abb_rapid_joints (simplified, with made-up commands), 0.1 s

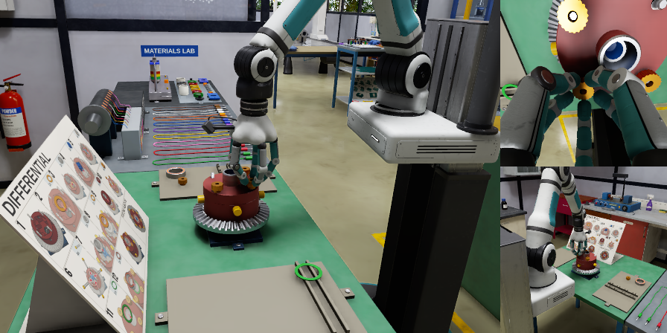R joints -29 23 113 0 44 171, 486 232 147, 0 0 -100, -79 -61 0, 25, tips 0 -20 147, 18 -9 147, 12 16 147, -11 17 146, -20 -6 147. Torso joints 693. Base. Camera 565 1079 513, -8 -92 -37, -100 8 2
MoveAbsJ [-28.5,22.8,113.1,-0.3,43.9,171.1], v10, fine, tool0;
g_MoveTo 24.8;
Set_thumb [0.0,-20.0,147.0];
Set_index [17.6,-8.6,147.4];
Set_middle [12.2,16.3,146.5];
Set_ring [-11.5,17.5,146.2];
Set_little [-20.0,-6.2,147.0];
Set_torso [693.2];
Set_base [0.0,0.0,0.0];

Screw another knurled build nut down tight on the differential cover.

MoveAbsJ [-28.3,22.6,112.6,0.3,44.9,158.0], v50, fine, tool0;
g_MoveTo 27.0;
Set_thumb [0.0,-21.0,147.0];
Set_index [18.6,-8.6,146.4];
Set_middle [13.4,17.1,146.6];
Set_ring [-12.5,18.2,146.2];
Set_little [-20.5,-6.2,147.0];
Set_base [-0.1,0.2,0.0];
